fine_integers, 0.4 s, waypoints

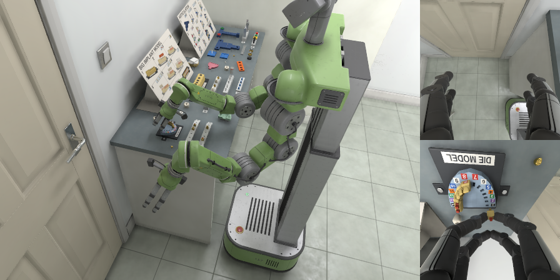R 623 31 66, 49 8 -87, -9 99 4, 7, tips 18 -10 146, 18 13 147, -18 6 145, -18 -5 145. L 443 459 180, 46 0 -89, 0 -100 0, 126, tips 18 74 147, 18 -74 147, -18 -74 147, -18 74 147. Base. Camera 134 1037 1085, 16 -68 -71, -97 -26 3
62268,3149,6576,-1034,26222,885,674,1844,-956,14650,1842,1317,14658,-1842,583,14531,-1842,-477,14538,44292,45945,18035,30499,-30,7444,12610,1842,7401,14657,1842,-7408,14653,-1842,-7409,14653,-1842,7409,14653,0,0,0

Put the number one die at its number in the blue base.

62230,2517,5576,-1039,26216,894,0,1847,479,13972,1842,-827,13709,-1842,-1134,13602,-1842,1212,13613,44301,46017,17992,30522,-29,7370,12610,1842,7402,14656,1842,-7410,14652,-1842,-7410,14652,-1842,7410,14652,-5,-16,0
